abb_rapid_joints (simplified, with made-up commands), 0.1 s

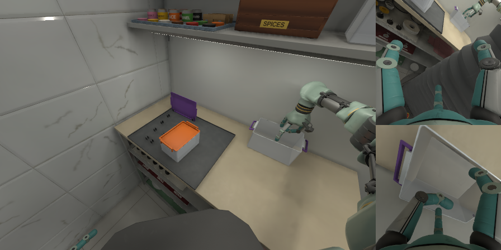R joints 83 60 -90 50 121 -102 -22, 508 -606 131, -3 -3 -100, 72 69 -4, 95, tips 0 21 114, 63 36 147, -63 36 147. L joints -58 25 31 138 -90 67 -118, 182 217 112, 52 -79 -33, -9 -43 90, 142, tips 0 82 147, 71 -41 147, -71 -41 147. Torso joints 457. Base. Camera 106 -15 640, 73 -12 -67, -17 -99 0
T_ROB_R: MoveAbsJ [83.3,60.4,-89.6,50.4,120.7,-102.2,-21.8], v10, fine, tool0;
T_ROB_R: g_MoveTo 95.0;
T_ROB_R: Set_thumb [0.0,21.4,113.6];
T_ROB_R: Set_index [63.1,36.2,146.8];
T_ROB_R: Set_middle [-62.5,36.4,146.8];
T_ROB_L: MoveAbsJ [-57.7,25.5,30.7,137.6,-89.8,67.0,-117.9], v10, fine, tool0;
T_ROB_L: g_MoveTo 142.1;
T_ROB_L: Set_thumb [0.0,82.0,146.6];
T_ROB_L: Set_index [71.1,-41.1,146.5];
T_ROB_L: Set_middle [-71.1,-41.1,146.5];
Set_torso [457.4];
Set_base [0.0,0.0,0.0];

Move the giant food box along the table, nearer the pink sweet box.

T_ROB_R: MoveAbsJ [81.2,60.1,-89.2,49.7,120.0,-99.9,-23.4], v100, fine, tool0;
T_ROB_R: Set_thumb [0.0,21.3,114.2];
T_ROB_R: Set_index [62.7,36.1,146.7];
T_ROB_R: Set_middle [-62.4,36.5,146.7];
Set_base [-0.1,0.0,0.0];
